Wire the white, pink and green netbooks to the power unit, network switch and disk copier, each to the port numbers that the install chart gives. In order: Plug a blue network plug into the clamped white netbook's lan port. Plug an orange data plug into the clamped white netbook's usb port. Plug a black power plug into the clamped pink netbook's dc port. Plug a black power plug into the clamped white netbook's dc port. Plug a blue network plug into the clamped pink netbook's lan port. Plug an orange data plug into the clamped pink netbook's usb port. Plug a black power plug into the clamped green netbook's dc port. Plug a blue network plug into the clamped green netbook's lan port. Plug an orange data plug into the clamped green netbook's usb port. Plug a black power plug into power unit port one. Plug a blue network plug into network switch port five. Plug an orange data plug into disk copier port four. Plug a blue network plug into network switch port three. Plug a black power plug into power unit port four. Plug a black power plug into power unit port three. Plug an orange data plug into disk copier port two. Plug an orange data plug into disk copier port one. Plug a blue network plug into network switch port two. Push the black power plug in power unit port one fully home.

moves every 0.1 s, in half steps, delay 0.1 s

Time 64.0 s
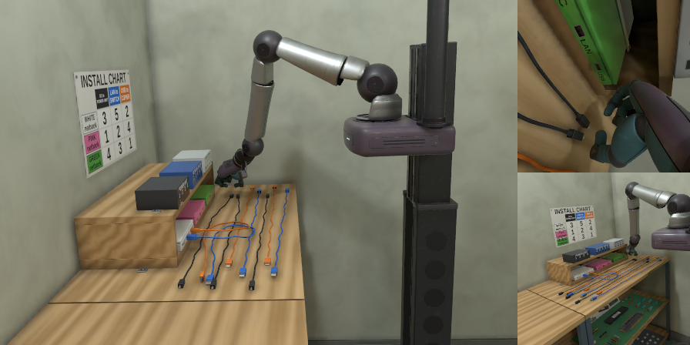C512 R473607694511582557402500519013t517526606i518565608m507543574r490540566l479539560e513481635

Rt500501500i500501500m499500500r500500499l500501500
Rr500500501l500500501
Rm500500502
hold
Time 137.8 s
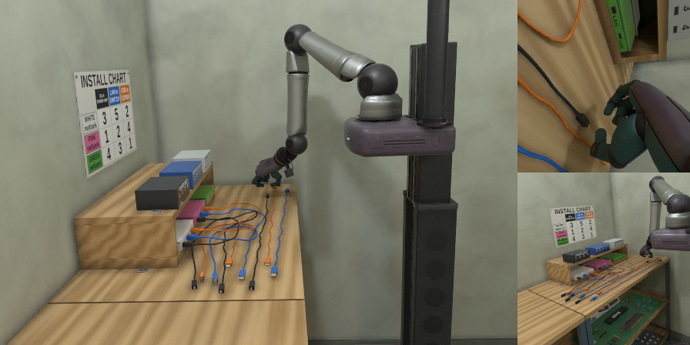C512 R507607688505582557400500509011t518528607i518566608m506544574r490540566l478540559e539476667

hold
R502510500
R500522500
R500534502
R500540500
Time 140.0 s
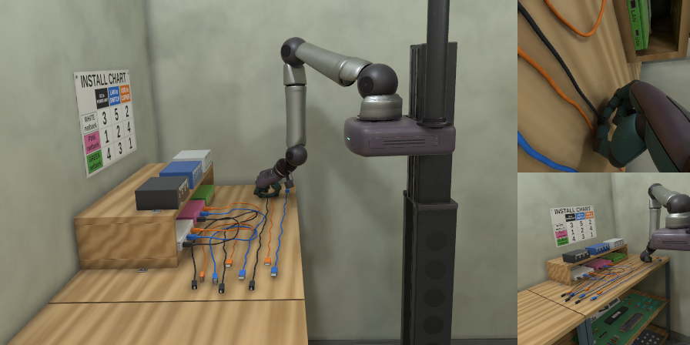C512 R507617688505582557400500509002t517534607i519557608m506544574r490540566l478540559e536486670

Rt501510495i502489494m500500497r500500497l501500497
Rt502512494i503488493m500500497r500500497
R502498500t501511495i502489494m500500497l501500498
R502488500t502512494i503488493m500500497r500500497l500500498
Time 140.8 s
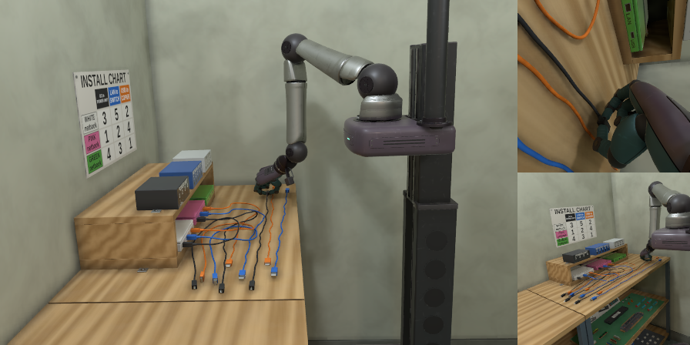C512 R507613688504582558400501507001t517534607i518557609m507544566r490540559l479540554e536483669

R484474478500466500500t501506497i501493496m500501498r500501498l500501498
R480480473500458500500
R477484469498454500500
R475484467498452500500t501507497i502492496m500501499r499502500l500501499
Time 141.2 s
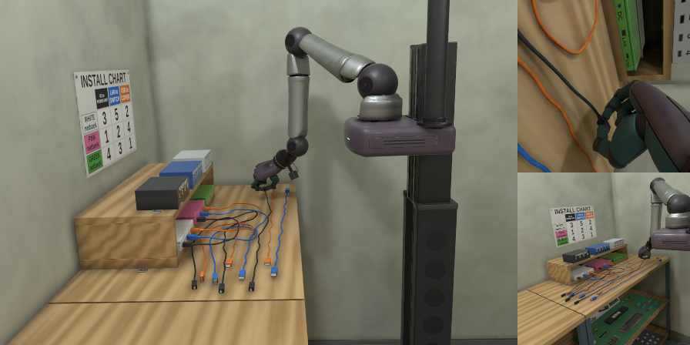C512 R503609684493582557401501487002t517534606i518557608m507545563r490541556l478541551e540478669

R475484467498450500500t501509496i502491495
R473486470498450500500t501510495i502490494r499502500
R473486470498450502500t501511494i501489493
R473484470498450502500t501513493i502488492
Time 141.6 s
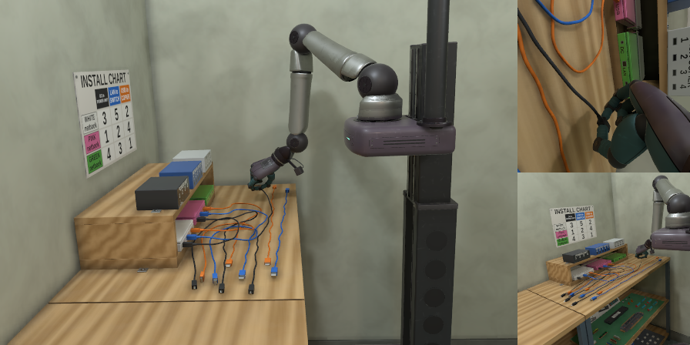C512 R497606678475582551410501456002t517534606i518556608m507545562r490543556l478542551e544475671

R475484469500450500500t502513493
R473484470500450500500
R473484470500452500500i501487492r500500499e522496511
R473484468498452500500
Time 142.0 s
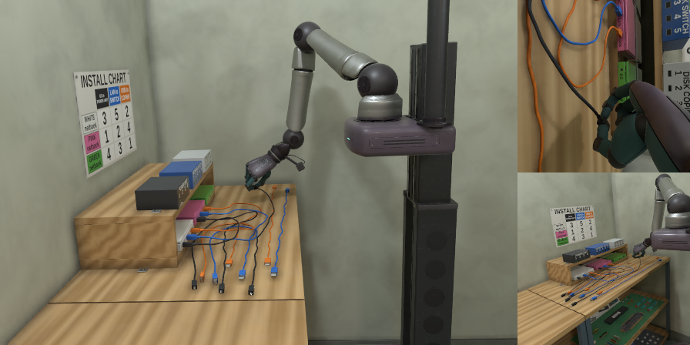C512 R493604673463582544424501435001t518534606i521556608m507545562r489543556l478542551e547474672

R473484470498452500500
R473484470498450500500
R473486470498450500500
R471486468500450498500
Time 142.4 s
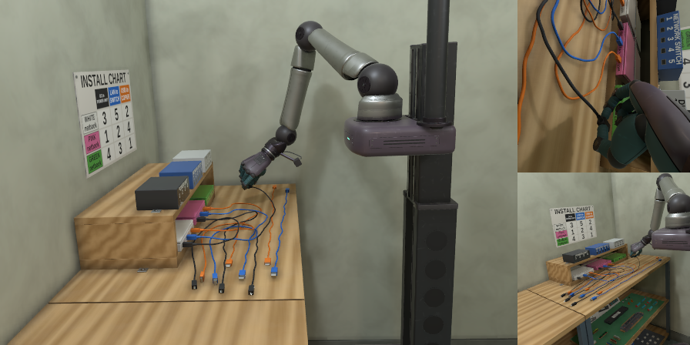C512 R487602668452582531445500416001t517534606i520556608m507545562r490543556l478542550e549473673

R471488468500450498500
R464492465500450500500t502509496i501491495
R462498463498452500500t501505498i500494497
R457508460498458500500
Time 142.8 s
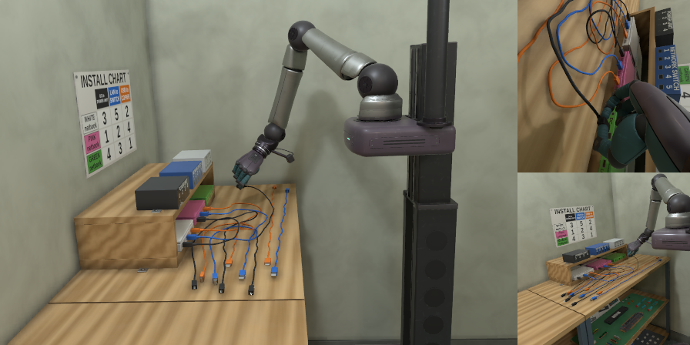C512 R481600662446582516472500404001t518534606i520556608m507545562r490543556l478542550e542473668

R455518458500466500500
R453528459500474500500
R453534461500482500500
R452532467500488500500
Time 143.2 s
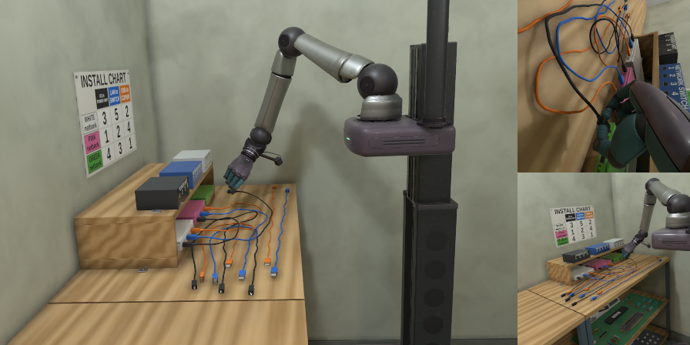C512 R473604655444583505491500400002t518534607i519556609m507545562r490543556l478542550e534478664

R453528473
R459520484
R467512493
R480504499
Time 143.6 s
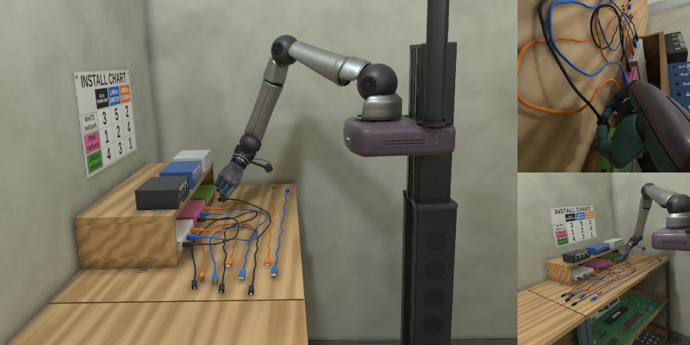C512 R466608651444583502495500400002t518534607i519556609m507545562r490543556l478542550e527484661

hold
hold
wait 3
R496498499500498500500
R491498497498496500500
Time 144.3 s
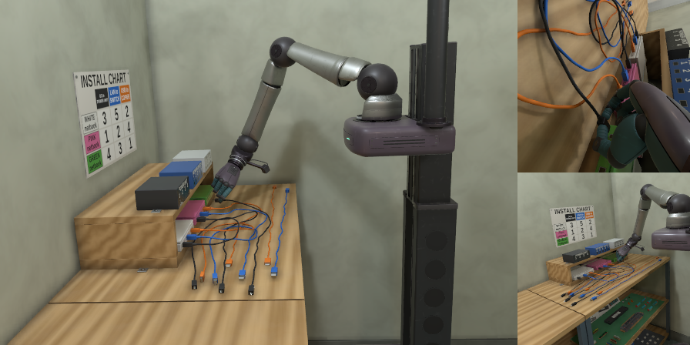C512 R463609651444583503495500400002t518534607i519556609m507545562r490543556l478542550e526486660

R486498498
R486500498498496498500e496510499
R488498500e494512499
R490498500
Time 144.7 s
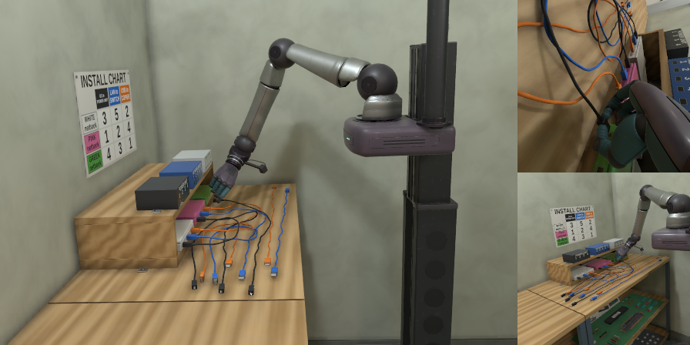C512 R461609651444583501497499400002t518534607i519556609m507545562r490543556l478542550e525487660

R490498500
R490498500
R492498499
R492498499
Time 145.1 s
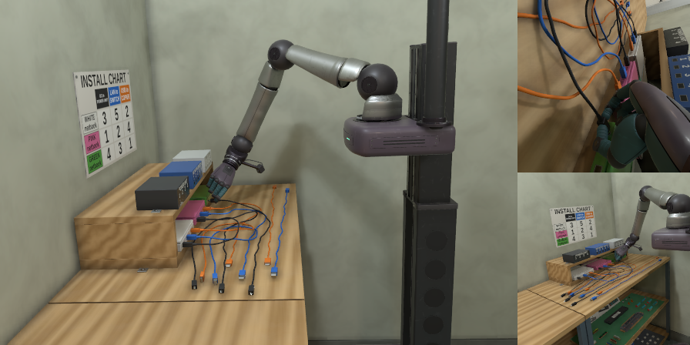C512 R459609651445583500498498400002t518534607i519556609m507545562r490543556l478542550e524488659

Rt501507497i501493496
Rt501508496i502492495
Rt501509495i502491494
Rt500511495i502490494
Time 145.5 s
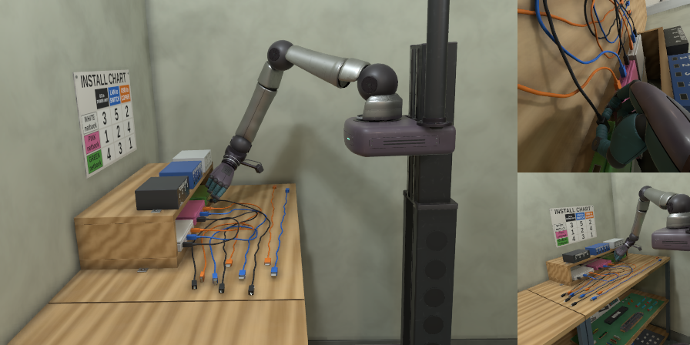C512 R459609651445583500498498400002t519534607i519556608m507545562r490543556l478542550e524488659

Rt500512494i501489493
Rt500513493i501488492
R498500498t501519489i501483488m500499501r500500501l501500501
R496498499t503528481i504475479
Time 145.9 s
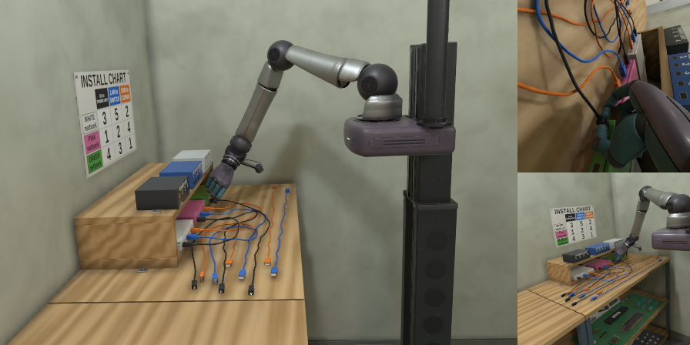C512 R458609651444583500497498400002t519534606i520556608m507545562r490543556l478542550e524488659

R494498499t504530478i506473476
R492496499500498502500t504531477
R490496500i507472475r500500499
R488496500
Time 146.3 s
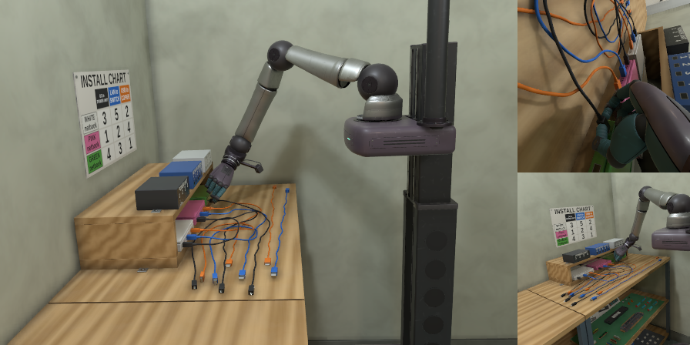C512 R458609651445583500498498400001t519534607i519557608m507544563r490543557l478542551e524488659

R488496500500498500500
R486496500
R484496500
R484496500
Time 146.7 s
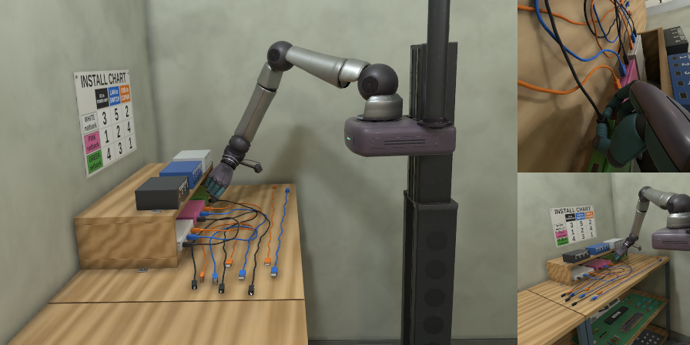C512 R458608651445583499499498400001t520535607i518557608m507544563r490543556l478542551e523489658

R482496499
R482496499
R482496499500498502500
hold
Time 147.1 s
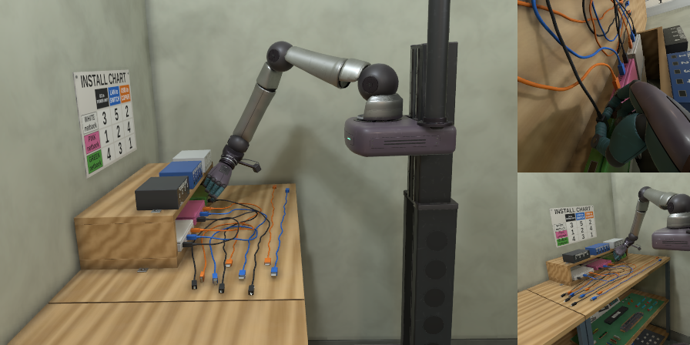C512 R456608651445583499499498400000t521536606i518558609m507544563r490543556l478542551e523489658

R486496498
hold
hold
R494498499t500525482i506473479
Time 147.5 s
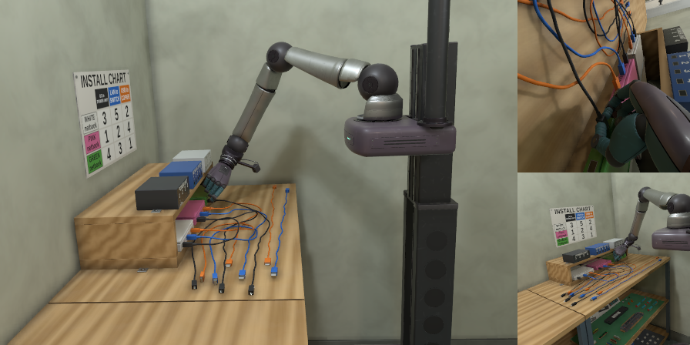C512 R456608651444583499500498400000t521536606i518558609m507544563r490543556l478542551e523490658

R500498498500500500500t500512494i503487493
R502498500t500499500i500501500
R502498500t500497500i500503500
R508490499t500495501i499505500
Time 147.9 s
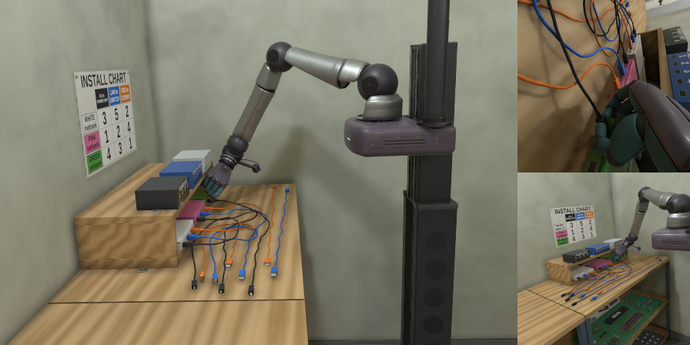C512 R456608651444583498500498400001t521535607i518557609m507544563r490543556l478542551e523489658

R518480497t498492500i499509500m500499504r500498503l500498502
R533470501500502500500t497494499i499507499m500500506r500497504l501498503
R546464507500506500500t497498499i500503499m500500506r500497504l500498506
R564462519500512500500m500500506r500499505
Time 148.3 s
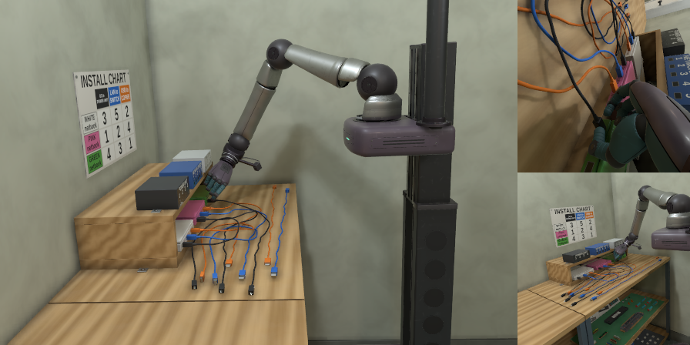C512 R458606651444583499500498400012t520528607i517566608m507544567r490541559l478540553e524486658

R581462528500518500500m500499505r500500504e557442530
R595466536500528500500r500501503l501500502
R599470541500536500500r500500502
R592480543500544500500r500500502l500500502
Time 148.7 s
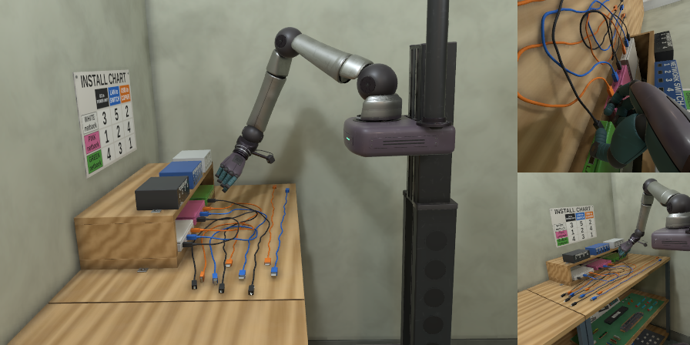C512 R470600656444583504490498400011t518528606i518566608m507543573r490540564l478539558e532477662

R579488542502546500500l500500501
R567496540502546500500
R560498537502546500500
R558500538500548500500
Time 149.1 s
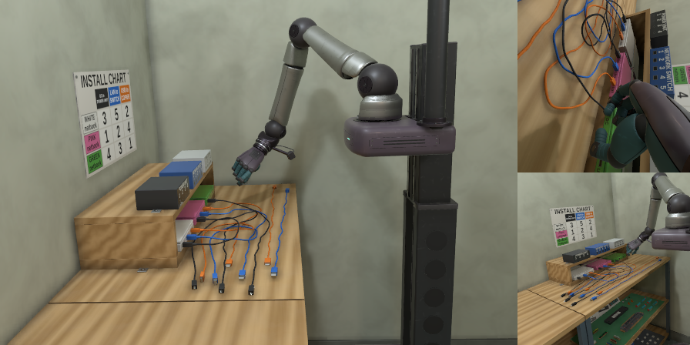C512 R484597664447583519465499406011t518528606i518566608m507543574r490540566l478539559e544470668

R558500538500548500500
R558500538500548500500e555492526
R556500538502546500500
R556500538502546500500
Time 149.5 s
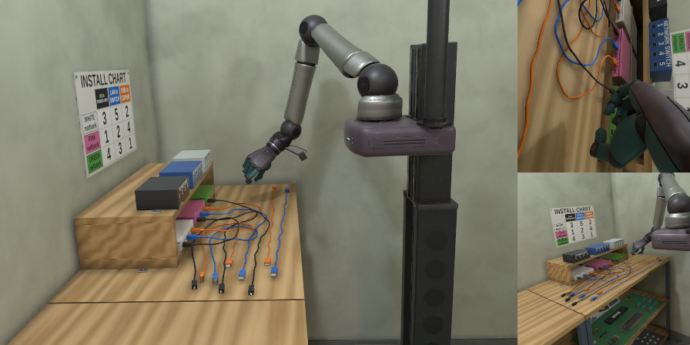C512 R494598671455583532441499420011t518528606i518566608m507543574r490540566l479539559e553468672

R556500538502546500500
R557500540502548500500
R557500540502548500500
R557500540502548500500
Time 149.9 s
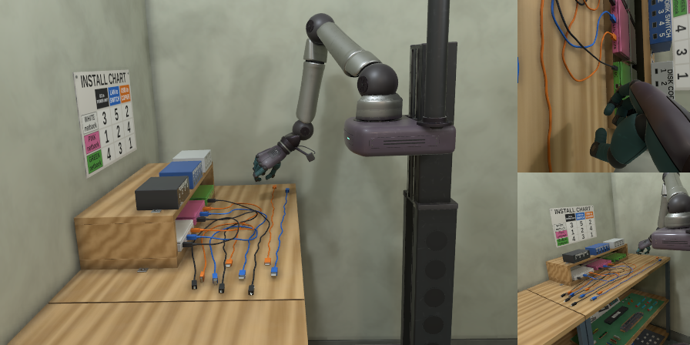C512 R503598678465583544421499439011t518528606i518566608m507543574r490540566l479539559e559467674

R557500540502548500500
R555500540502546500500
R555502540502546500500
R555502540502546500500e505502503
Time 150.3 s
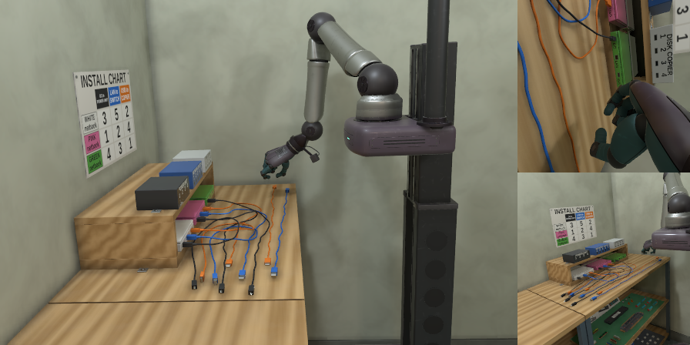C512 R513598685479583552407500463011t518528606i518566608m507543574r490540566l479539559e559466674

R555504542502548500500
R550512549502546500500
R543522554502544500500
R529536556502536500500
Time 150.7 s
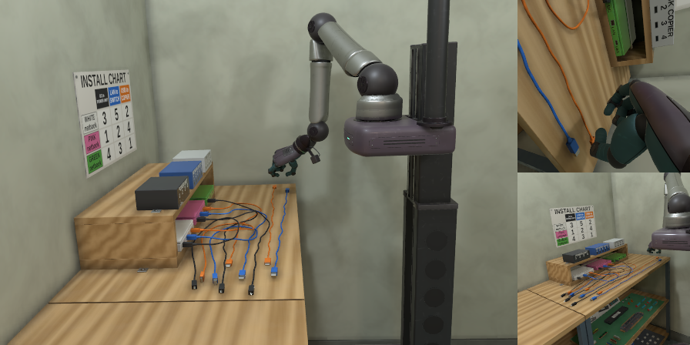C512 R523599693494582557401500489011t518528606i518566608m507543574r490540566l479539559e560467675

R518542554502528500500
R509538543500520500500
R505528532500512500500
R503516518
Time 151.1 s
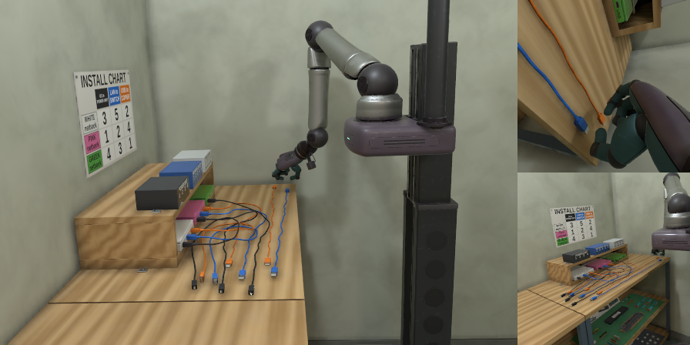C512 R527605702504582557400500507011t518528606i518566608m507543574r490540566l479539559e558473678

hold
hold
hold
R502510498500502500500
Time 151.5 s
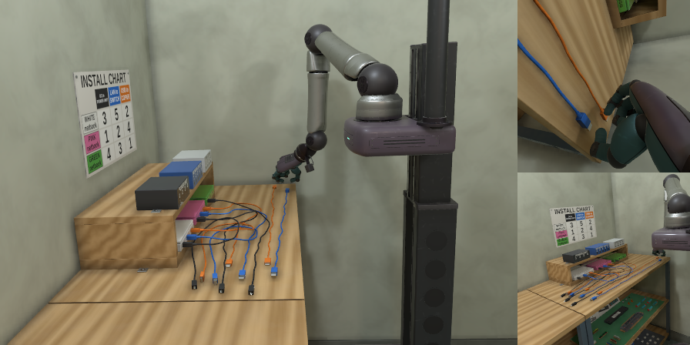C512 R527608705506582557400500510011t518528606i518566608m507543574r490540566l479539559e558476679

R502522498
R502534498
R502538498e496542515
R502536498e498538514
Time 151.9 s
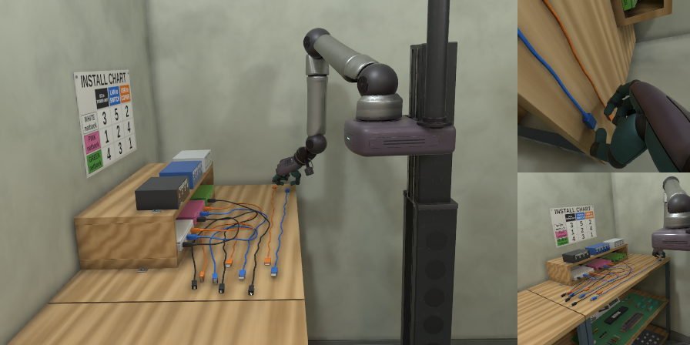C512 R527611705506582557401500511011t518528606i518566608m507543574r490540566l479539559e556479680

R502528498
R502522500
R502518498
R502512498
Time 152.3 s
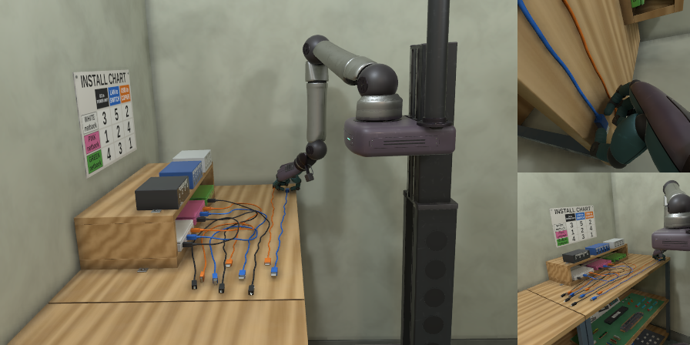C512 R527617705507582557401500511011t518528606i518566608m507543574r490540566l479539559e556484682

hold
R502500498500502500500
hold
Rt499500500
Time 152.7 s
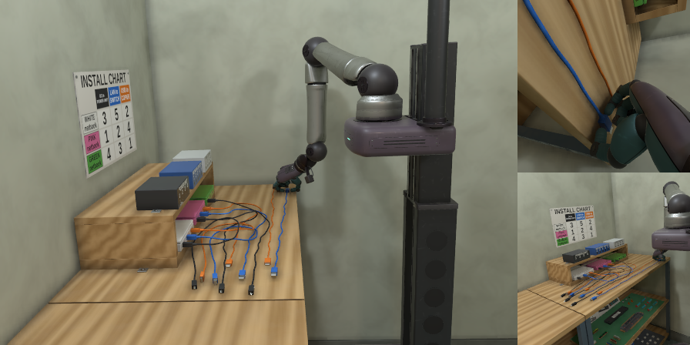C512 R527618705507582557401500511011t518528606i518566607m507543574r490540566l479539559e556486682

Rt499500501
Rt500505500i501495500
Ri500495500
hold
Ri500496500
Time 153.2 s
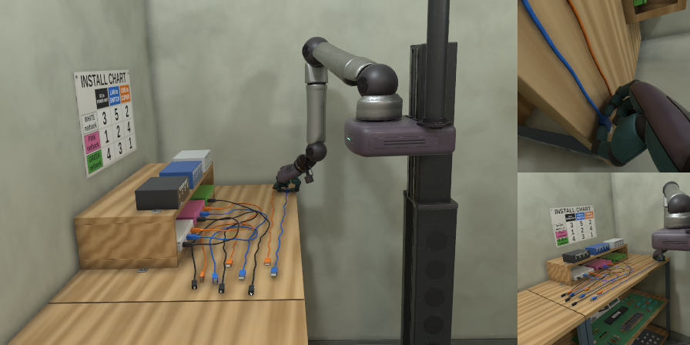C512 R527618705507582557401500512005t518532606i518562607m507543574r490540566l479539559e556486682

R502500500t500501500i501496500
Rt500497500i500499500
Rt501502498i501497498m500500499r500500499l500500499
Rt501508496i501493496m500500497r500500497l501500497
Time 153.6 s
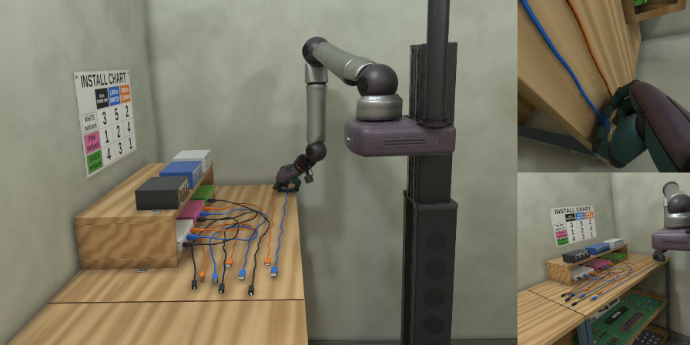C512 R527618705507582557401500512005t518531606i518560607m507543574r490540566l479539559e556486682

Rt501511495i502490495
Rt500507497i501492496m500500497r500500497
Rt500508497i501491496m500500497r500500497l501500498
Rt500504499i501495499m500500497l500500498
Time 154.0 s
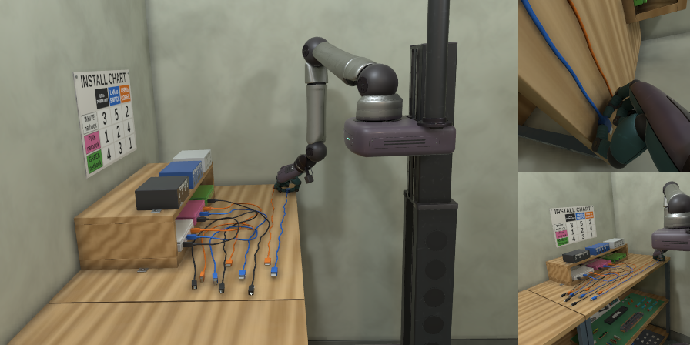C512 R527618705507582557401500512003t518533605i518560607m507543570r490540562l479539556e556486682

R500492500i501494498m500500497r500500497l500500498
R500482500t500506498i501493497m500500497r500501497l500500498
R496468499502496500500t500505498i501494497m500500497l500501498
R489456494502492500500t500504498i501495497m500500497r500501498l500501498
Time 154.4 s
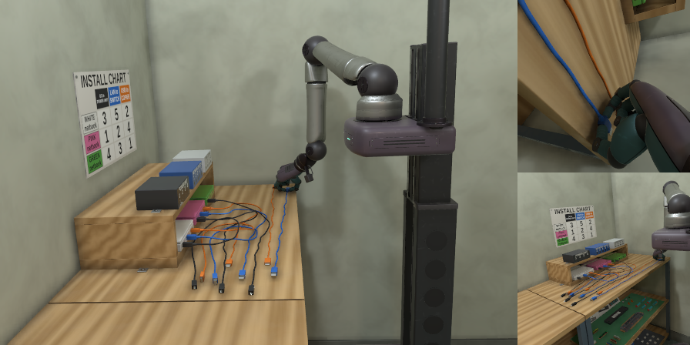C512 R527616705507582557401500512003t518533606i518559608m507543566r490540559l479539554e556485682

R476456488500484500500m500501498r500501498l500501498
R461460482500476502500
R446466476498466500500m500501499r500501499l500501499
R435470472500458500500e507472491
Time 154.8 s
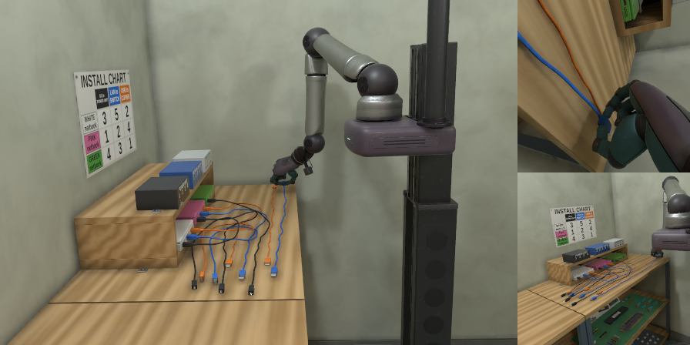C512 R522609703501582557400500502003t518533606i518559608m507544564r490541557l478541551e556478679

R427468471500454500500
R424468469500454500500i501494497r499501499
R424466469498454500500t500506497i501493496m500501500
R424468469498452500500t501507497i502492496
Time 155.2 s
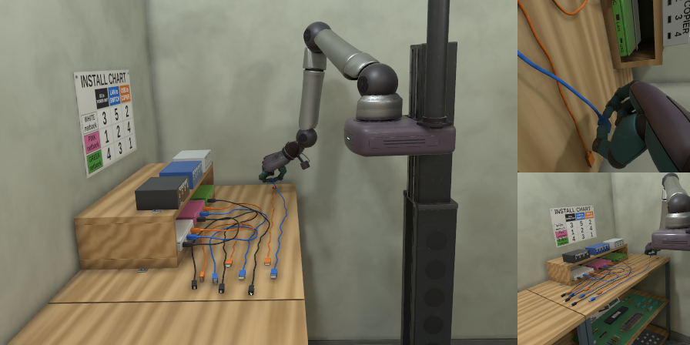C512 R509604698487582556403501476003t518533606i518559608m507544563r490542556l478541551e556474677

R428470469498452500500t501508496i502491495r500501500
R435474470498452502500t501510495i502489494
R445478470498452502500t501511494
R453484469500452500500
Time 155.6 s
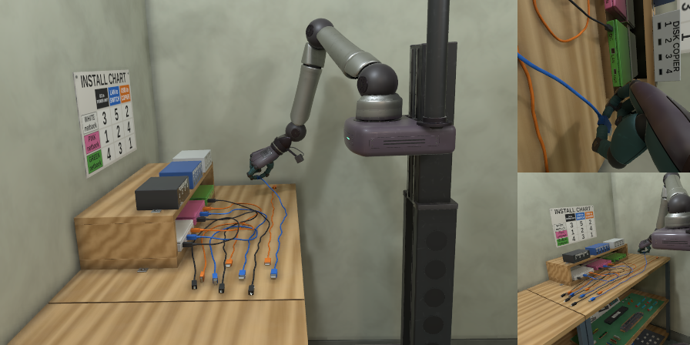C512 R497600693472582549413500450004t518533606i518559608m507545563r490543556l478541551e558471677

R461488470500454500500e509508509
R467492469500454500500i502488493
R473494468498454500500
R474496466498452500500
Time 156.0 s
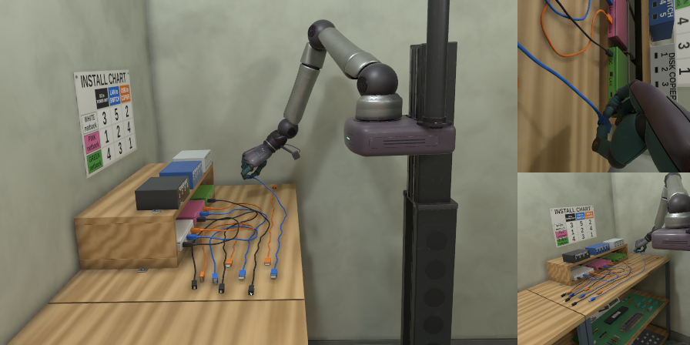C512 R489598687458582539432500427004t518533606i518559608m507545563r490543556l478541551e559472678

R478500465500452500500
R481502467500452500500t500507497i502492496m500500499
R481502467500452500500t500506497i502493496
R480504465498452500500t499504498i501494497
